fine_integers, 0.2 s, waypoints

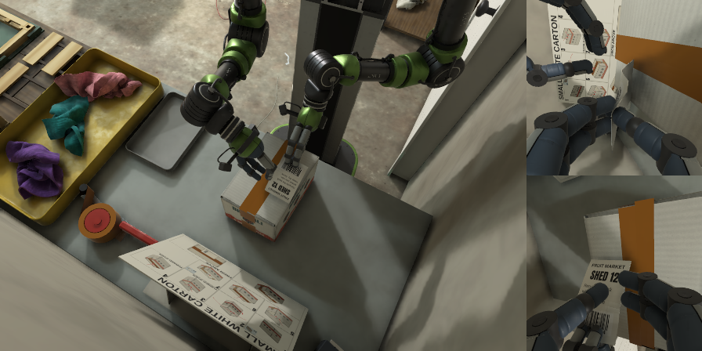R 462 -39 234, 8 42 -91, -18 -89 -42, 10, tips 0 -14 145, 12 12 146, -12 13 147. L 396 18 226, 89 -5 -44, -44 8 -89, 0, tips 0 6 145, 12 -7 147, -12 -7 147. Base. Camera 838 112 1062, -40 -16 -90, -36 93 -1
46171,-3906,23359,-26922,2664,-607,1003,0,-1424,14541,1152,1242,14641,-1151,1336,14652,39617,1818,22639,-14507,16236,-9575,0,0,599,14484,1151,-710,14653,-1152,-662,14669,0,0,0

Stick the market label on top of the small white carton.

47011,-900,21398,-26934,2549,-567,1000,0,-1448,14550,1151,1275,14653,-1151,1342,14642,38925,1962,20535,-14764,16740,-9194,13,0,138,14319,1152,-18,14353,-1151,-64,14421,-12,5,0
